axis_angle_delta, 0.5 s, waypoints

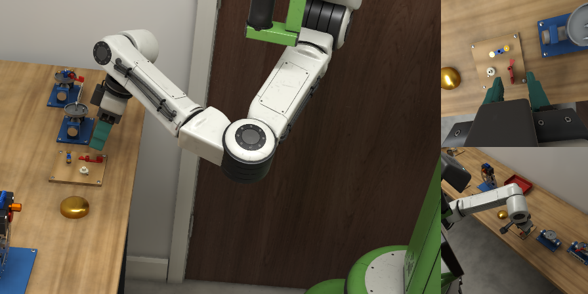R 747 180 64, 28 12 -95, 18 -98 -7, 42. Camera 340 1433 936, 9 -83 -55, -97 -19 12

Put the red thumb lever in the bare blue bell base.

position: 1.4 1.5 -3.6; rotation: -0.40 0.91 0.09 17.3; gripper: 2.3
